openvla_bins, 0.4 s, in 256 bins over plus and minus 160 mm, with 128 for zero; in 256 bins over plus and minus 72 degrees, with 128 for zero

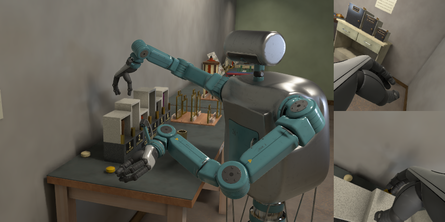R -203 -87 1636, 3 98 19, -82 -8 57, 56, tips 15 11 124, 22 82 126, 4 82 125. L -139 187 1058, -86 44 -25, -37 -23 90, 14, tips 15 -33 124, 21 -62 125, 4 -61 125. Base. Camera 612, 1 -97 -25

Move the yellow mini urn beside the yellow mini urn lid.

101 124 180 127 156 134 149 128 128 128 128 128 128 128 128 128 128 128 128 128 128 128 39 128 128 128 128 128 128 128 128 128 128 128 128
